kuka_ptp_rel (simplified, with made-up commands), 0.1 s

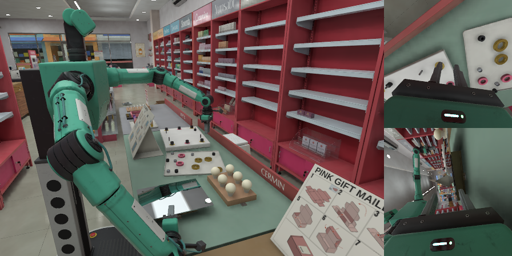R joints 49 70 -106 64 8 89 -57, 414 -484 68, 12 99 -10, 2 -10 -99, 55. L joints 90 29 -117 65 102 -65 1, 725 257 121, 0 0 -100, -53 -85 0, 30. Torso joints 756. Base. Camera 371 -1176 618, 16 94 -30, 98 -18 -2

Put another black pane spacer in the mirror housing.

L: PTP_REL {A1 -0.66, A2 -2.44, A3 0.45, A4 -1.35, A5 -0.05, A6 -0.16, A7 1.27}
